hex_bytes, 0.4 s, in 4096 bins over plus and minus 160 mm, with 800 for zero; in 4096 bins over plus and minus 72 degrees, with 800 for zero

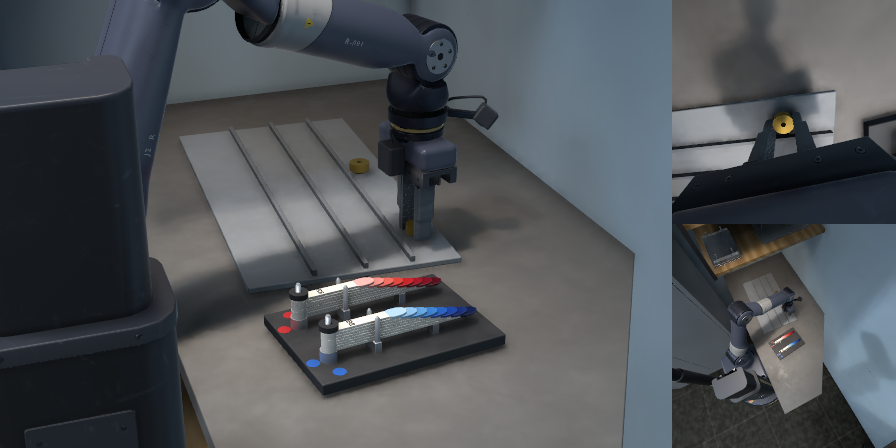R 91 599 1244, 0 100 0, 43 0 -90, 26. Base. Camera 1402, 0 43 90, 100 1 0

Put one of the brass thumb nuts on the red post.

7D981C729800800800FC9800800800
